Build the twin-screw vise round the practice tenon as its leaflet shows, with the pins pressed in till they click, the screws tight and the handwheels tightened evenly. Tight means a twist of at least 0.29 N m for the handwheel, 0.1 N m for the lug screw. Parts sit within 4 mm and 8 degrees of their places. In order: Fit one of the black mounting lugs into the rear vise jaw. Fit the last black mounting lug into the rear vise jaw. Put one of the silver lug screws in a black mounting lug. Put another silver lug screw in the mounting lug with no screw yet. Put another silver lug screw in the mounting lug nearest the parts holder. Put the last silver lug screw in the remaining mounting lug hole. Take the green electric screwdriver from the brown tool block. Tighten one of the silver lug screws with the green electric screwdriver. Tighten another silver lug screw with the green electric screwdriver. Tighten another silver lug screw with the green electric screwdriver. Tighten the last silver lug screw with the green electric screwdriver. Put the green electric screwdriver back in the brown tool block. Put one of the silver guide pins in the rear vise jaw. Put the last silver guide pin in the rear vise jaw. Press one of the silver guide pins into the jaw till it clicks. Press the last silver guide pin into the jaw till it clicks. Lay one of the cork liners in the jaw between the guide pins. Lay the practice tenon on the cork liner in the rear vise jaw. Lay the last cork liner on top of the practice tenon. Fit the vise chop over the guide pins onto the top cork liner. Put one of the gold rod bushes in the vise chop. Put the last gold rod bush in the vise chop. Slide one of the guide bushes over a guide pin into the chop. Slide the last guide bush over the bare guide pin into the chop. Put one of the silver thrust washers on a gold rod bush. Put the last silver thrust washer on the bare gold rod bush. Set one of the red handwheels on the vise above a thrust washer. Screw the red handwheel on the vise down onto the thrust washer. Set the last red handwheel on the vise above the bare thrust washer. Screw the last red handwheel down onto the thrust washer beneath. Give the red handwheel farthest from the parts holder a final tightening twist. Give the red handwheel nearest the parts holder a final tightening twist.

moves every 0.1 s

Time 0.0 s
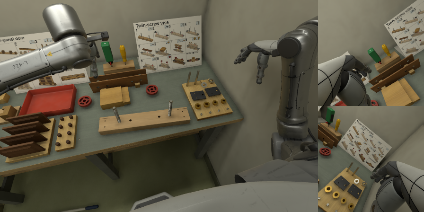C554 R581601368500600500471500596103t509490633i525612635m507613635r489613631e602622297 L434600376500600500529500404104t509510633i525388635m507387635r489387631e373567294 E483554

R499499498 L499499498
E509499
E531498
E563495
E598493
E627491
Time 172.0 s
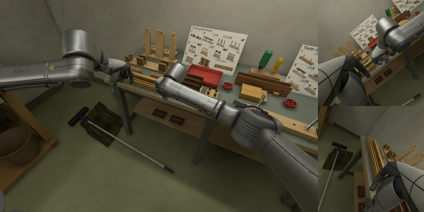C546 R500644409509599505449501586008t517533622i518569624m507547580r490543571e566593315 L461599371501600500449500414054t511497634i516401636m507453580r489457571e366556312 E511546

R532505515518502506500
R535505510519500507500
R538504503518497508500
R541503495518495508500
R545499485516494508500
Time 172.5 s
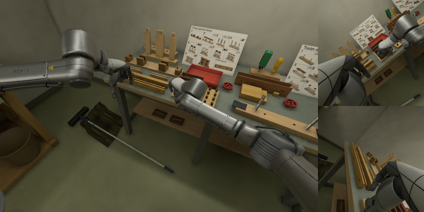C546 R519646416496593537450466580008t517533622i518569624m507547580r490543571e582606304 L461599371501600500449500414054t511497634i516401636m507453580r489457571e366556312 E511546

R547496477513494508500
R548489472509495508500
R546484470505497508500
R544478471502499507500e549489472
R543473473500502506500e545483475
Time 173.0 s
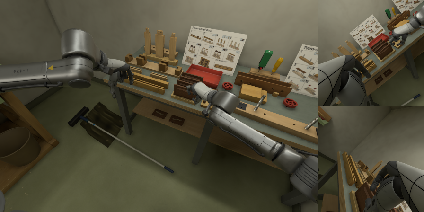C546 R539642405483586549450450570008t517533622i518569624m507547580r490543571e607610286 L460599371501600500449500414054t511497634i516401636m507453580r489457571e366556312 E511546

R541468475497504506500e540480478
R538466476495506505500e536479480
R536462477494507504500e533476483
R534461476493509504500e531473484
R532460473491510503500
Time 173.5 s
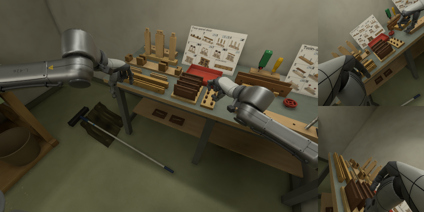C546 R558625393480587546461450578008t517533622i518569624m507547580r490543571e626599275 L460599371501600500449500414054t511497634i516401636m507453580r489457571e366555312 E511546

R529461470489510502500
R525463466487510500500
R521466461485509499500
R517470457483508497500
R515475455483507495500
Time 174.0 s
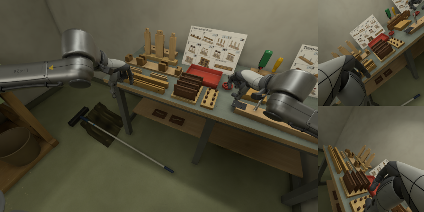C546 R571608376486594530477467591008t517533622i518569624m507547580r490543571e639581267 L460599371501600500449500414054t511497634i516401636m507453580r489457571e366556312 E511546

R512480456484505494500
R509485458485503494500
R506489464486502494500
R505491470488502495500
R504493476491502496500
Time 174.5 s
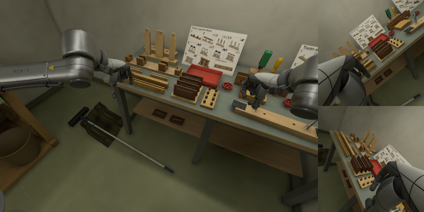C546 R577600356496600507482492598008t517533622i518569624m507547580r490543571e645565263 L460599371501600500449500414054t511497634i516401636m507453580r489457571e366556313 E511546

R503493481493501497500
R501496489
hold
R500499498
hold
L501499499i500501500
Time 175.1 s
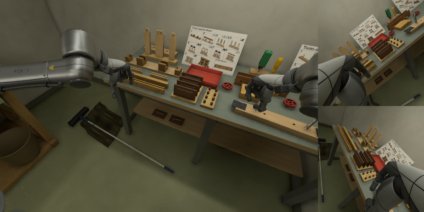C546 R578598349500600500483500599008t517533622i518569624m507547580r490543571e646561261 L460599371500600500449500414054t511497634i516401636m507453580r489457571e366556312 E511546

L508500500500500498500t500497500i500505500
L516503501499499495500t501493497i500508496
L526511500498499493500t502490494i500510493
L533519497497498491500t502490491i500510489
L539527493496498490500t502491491i500509492
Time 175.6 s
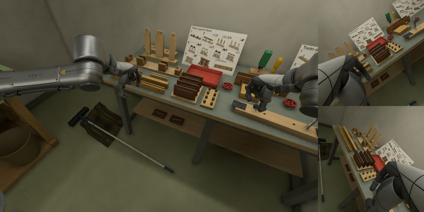C546 R578598349500600500483500599008t517533622i518569624m507547580r490543571e646561262 L471603371509600497451502413037t513487629i516414628m507453580r489457571e370563317 E511546

L542531491496498489500t502491493i501510495
L545532491496498488500t502491497i501510499
L545531491496497487500t501493499i501510500
L544532491496497487500t501495500i501505500
L544532491496498488500t501496500i501506500
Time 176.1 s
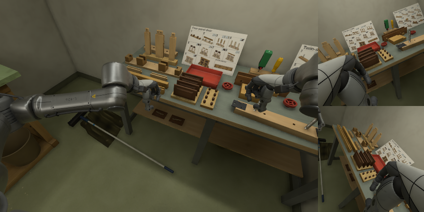C546 R578598349500600500483500599008t517533622i518569624m507547580r490543571e646561261 L494619367530595490455504411019t515475622i518428624m507453580r489457571e383586321 E511546

L545532491496498488500t501496500e530546497
L545532491496497487500t500496500e532545494
L542532491496497488500t501495500
L539530492496497489500t501495500
R499499499 L534525493497498490500t500498499i500503499r500500499
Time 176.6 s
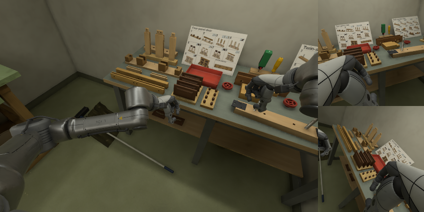C546 R578598349500600500483500599008t517533622i518569624m507547580r490543571e645561261 L517635363548586484460505409010t517468622i518432624m507453580r489457571e399607318 E511546

L530522494498498491500t500499500i500501500r499500500
L524518495498498493500t500499500r499500500
L518514496499498494500i500499500r500500501
L510507497
hold
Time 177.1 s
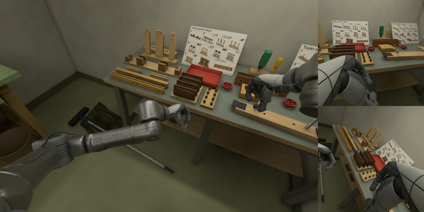C546 R578598349500600500483500599008t517533622i518569624m507547580r490543571e645561262 L529643361558580482463506407008t517467622i518432624m507453580r489457572e408619313 E511546

hold
hold
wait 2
L497499500
hold
hold
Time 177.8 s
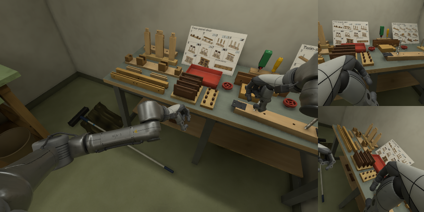C546 R578598349500600500483500599008t517533622i518569624m507547580r490543571e645561262 L529643361558580483463507407008t517466622i518432624m507453580r489457572e408619312 E511546

hold
B502499500
B507495499
B515489497
B523483495
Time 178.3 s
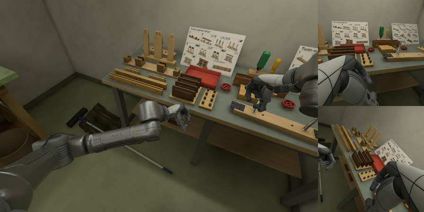C546 R579598350500600500483500599008t517533622i518569624m507547580r490543571e646561262 L529643362558579483463507407008t517467622i518432624m507453580r489457572e408619312 E511546

B531478494
B538473493
B544468491
B549464490
B553461490
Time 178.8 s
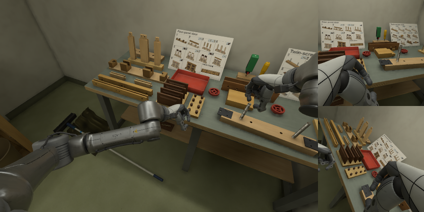C546 R578598349500600500483500599008t517533622i518569624m507547580r490543571e646561262 L529643362558579483463507407008t517466622i518432624m507453580r489457572e409619313 E511546

B555459489
B557458489
B557458489
B557459489
B554460489
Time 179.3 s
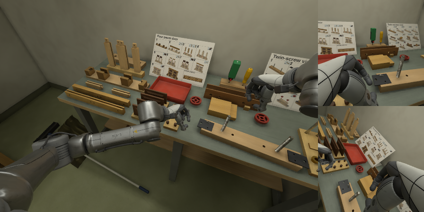C546 R578599349500600500483500599008t517533622i518569624m507547580r490543571e643561259 L528643361558580483463507407008t517466622i518432624m507453580r489457572e405619309 E511546

B551463490
B546466491
B541470492
B535475493
B527480494
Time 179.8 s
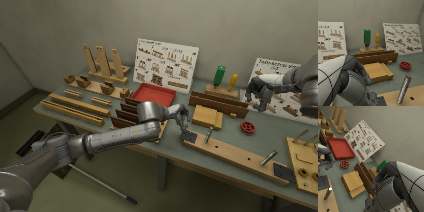C546 R578599349499600499483500599008t517533622i518569624m507547580r490543571e643560260 L528643361558580483463507407008t517466622i518432624m507453580r489457572e406619310 E511546

B519486496
B511492498
hold
hold
hold
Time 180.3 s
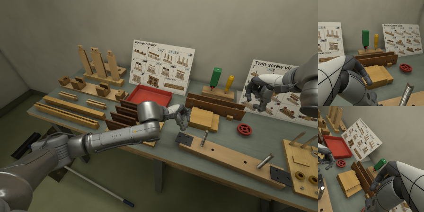C546 R578598349500600500483500599008t517533622i518569624m507547580r490543571e646561262 L528643361558579483463507407008t517466622i518432624m507453580r489457572e408619312 E511546

hold
hold
hold
hold
hold
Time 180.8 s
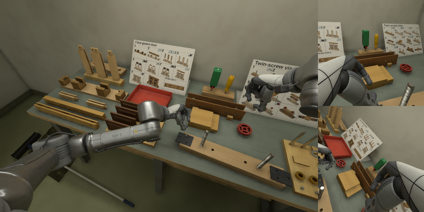C546 R578599349500600500483500599008t517533622i518569624m507547580r490543571e645561261 L529643361558580483463507407008t517466622i518432624m507453580r489457572e408619312 E511546

hold
hold
L500508499
L500517499
L500524498
